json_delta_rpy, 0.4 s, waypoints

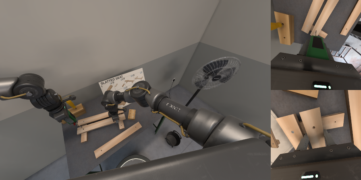R 480 87 38, 0 0 -100, -99 -17 0, 49. L 439 346 231, 0 0 -100, -90 -43 0, 42. Base. Camera 128 -13 770, 66 -12 -75, -17 -98 0

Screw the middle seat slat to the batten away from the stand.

{"right": {"position": {"x": 0.3, "y": 0.1, "z": -0.1}, "rotation": {"roll": 0.5, "pitch": -0.1, "yaw": 0.0}, "grip": 0.36}, "left": {"position": {"x": -0.2, "y": -0.4, "z": 1.2}, "grip": 0.29}}
